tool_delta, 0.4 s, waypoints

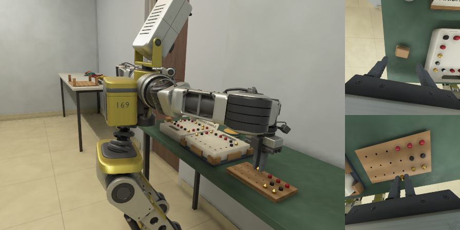R 315 362 700, -1 100 0, 52 0 -85, 12. L -4 320 1403, 0 100 0, 35 0 -94, 76. Base. Camera 429, 1 27 96, 100 -5 0

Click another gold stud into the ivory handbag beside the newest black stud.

R517438477500500500488 L500500500500500500500 B500500500
